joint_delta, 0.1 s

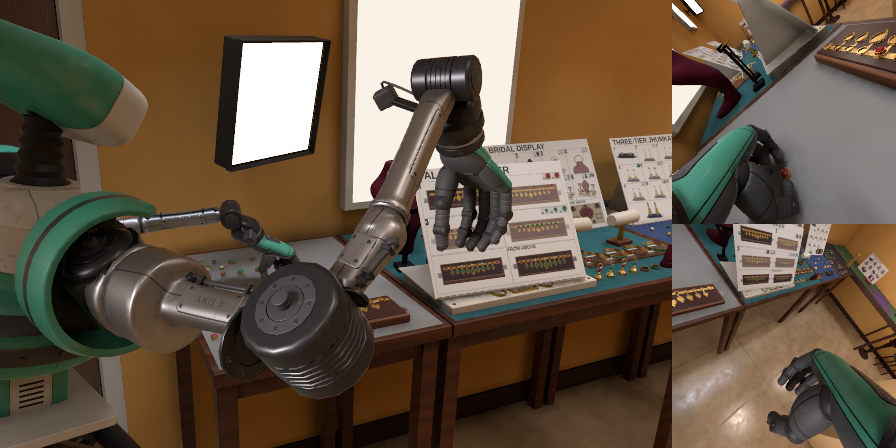R joints 126 85 -78 100 -88 102 -166, 419 -442 338, -19 0 -98, 98 0 -19, 36, tips 15 21 124, 21 72 125, 4 72 125, -12 73 122, -27 75 109. L joints 59 42 -53 85 54 -54 11, 636 182 2, 6 -3 -100, -91 40 -7, 13, tips 17 -27 107, 17 -67 108, 7 -44 75, -10 -40 66, -21 -39 59. Torso joints 220. Base. Camera -219 -862 600, 67 67 -31, 71 -70 2

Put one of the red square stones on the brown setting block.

R500500500500500500500499t500500500i500501500l500500500 L496498499497494506503501t500501500i500500500m500500500r500500501l500500500 B500500500
